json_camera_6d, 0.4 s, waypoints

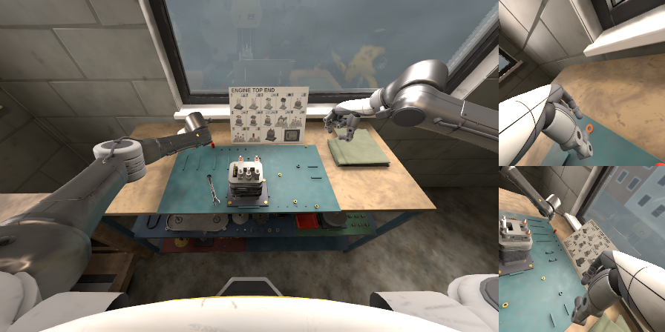R 293 -105 568, 0 64 77, -57 -63 53, 14, tips 16 30 122, 18 72 124, 7 47 80, -11 44 71. L -323 -116 923, -3 63 78, 86 41 -30, 14, tips 16 -30 122, 18 -72 124, 6 -47 80, -11 -44 72. Base. Head 0 50. Camera 668, 0 -64 -77
{"right": {"position": [0.293, -0.105, 0.568], "rotation": [-0.821, 0.438, -0.366, -0.571, -0.629, 0.528], "gripper": 0.014, "thumb": [0.016, 0.030, 0.122], "index": [0.018, 0.072, 0.124], "middle": [0.007, 0.047, 0.080], "ring": [-0.011, 0.044, 0.071]}, "left": {"position": [-0.323, -0.116, 0.923], "rotation": [0.506, -0.661, 0.554, 0.862, 0.411, -0.297], "gripper": 0.014, "thumb": [0.016, -0.030, 0.122], "index": [0.018, -0.072, 0.124], "middle": [0.006, -0.047, 0.080], "ring": [-0.011, -0.044, 0.072]}, "base": [0.000, 0.000, 0.000], "head": [-0.002, 0.873]}

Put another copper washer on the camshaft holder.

{"right": {"position": [0.293, -0.105, 0.568], "rotation": [-0.821, 0.439, -0.365, -0.571, -0.629, 0.528], "gripper": 0.014, "thumb": [0.016, 0.030, 0.122], "index": [0.018, 0.072, 0.124], "middle": [0.007, 0.048, 0.080], "ring": [-0.011, 0.044, 0.071]}, "left": {"position": [-0.323, -0.103, 0.944], "rotation": [0.506, -0.662, 0.553, 0.862, 0.412, -0.295], "gripper": 0.013, "thumb": [0.016, -0.030, 0.122], "index": [0.017, -0.071, 0.123], "middle": [0.006, -0.047, 0.080], "ring": [-0.011, -0.044, 0.072]}, "base": [0.000, 0.000, 0.000], "head": [-0.001, 0.873]}
